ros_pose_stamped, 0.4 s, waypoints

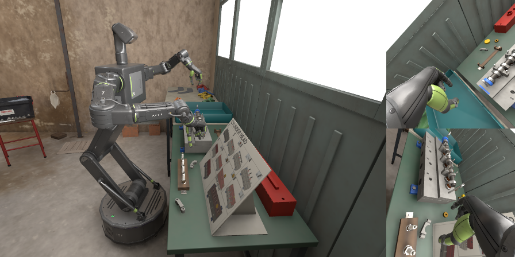R 507 -245 959, 18 -5 -98, 35 94 2, 52, tips 15 1 125, 15 93 125, 6 44 75, -10 41 66, -21 39 60. L 413 331 1137, 0 0 -100, -100 0 0, 19, tips 16 -23 124, 15 -70 125, 7 -44 74, -10 -40 66, -21 -39 59. Base. Camera 619 -1095 1403, -14 91 -40, 99 16 3
right_pose: {position: {x: 0.5066, y: -0.2448, z: 0.9589}, orientation: {x: 0.177, y: 0.980, z: -0.008, w: 0.094}}
right_gripper: {position: 0.0519}
right_thumb: {thumb_x: 0.0153, thumb_y: 0.0012, thumb_z: 0.1248}
right_index: {index_x: 0.0151, index_y: 0.0925, index_z: 0.1253}
right_middle: {middle_x: 0.0064, middle_y: 0.0437, middle_z: 0.0745}
right_ring: {ring_x: -0.0103, ring_y: 0.0406, ring_z: 0.0665}
right_little: {little_x: -0.0215, little_y: 0.0391, little_z: 0.0598}
left_pose: {position: {x: 0.4135, y: 0.3314, z: 1.1368}, orientation: {x: -0.708, y: 0.707, z: -0.002, w: 0.001}}
left_gripper: {position: 0.0188}
left_thumb: {thumb_x: 0.0156, thumb_y: -0.0232, thumb_z: 0.1240}
left_index: {index_x: 0.0153, index_y: -0.0703, index_z: 0.1255}
left_middle: {middle_x: 0.0066, middle_y: -0.0437, middle_z: 0.0744}
left_ring: {ring_x: -0.0098, ring_y: -0.0401, ring_z: 0.0664}
left_little: {little_x: -0.0212, little_y: -0.0387, little_z: 0.0593}
base: {forward: 0.0000, left: 0.0000, turn_left: 0.000}

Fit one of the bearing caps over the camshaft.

right_pose: {position: {x: 0.5030, y: -0.2570, z: 0.8537}, orientation: {x: 0.110, y: 0.989, z: -0.008, w: 0.102}}
right_gripper: {position: 0.0521}
right_thumb: {thumb_x: 0.0154, thumb_y: 0.0011, thumb_z: 0.1248}
right_index: {index_x: 0.0153, index_y: 0.0924, index_z: 0.1250}
right_middle: {middle_x: 0.0064, middle_y: 0.0437, middle_z: 0.0746}
right_ring: {ring_x: -0.0104, ring_y: 0.0406, ring_z: 0.0665}
right_little: {little_x: -0.0209, little_y: 0.0389, little_z: 0.0591}
left_pose: {position: {x: 0.4133, y: 0.3316, z: 1.1368}, orientation: {x: -0.708, y: 0.706, z: -0.002, w: 0.001}}
left_gripper: {position: 0.0184}
left_thumb: {thumb_x: 0.0157, thumb_y: -0.0232, thumb_z: 0.1240}
left_index: {index_x: 0.0153, index_y: -0.0701, index_z: 0.1255}
left_middle: {middle_x: 0.0066, middle_y: -0.0438, middle_z: 0.0745}
left_ring: {ring_x: -0.0100, ring_y: -0.0399, ring_z: 0.0663}
left_little: {little_x: -0.0210, little_y: -0.0388, little_z: 0.0593}
base: {forward: 0.0001, left: 0.0000, turn_left: 0.000}
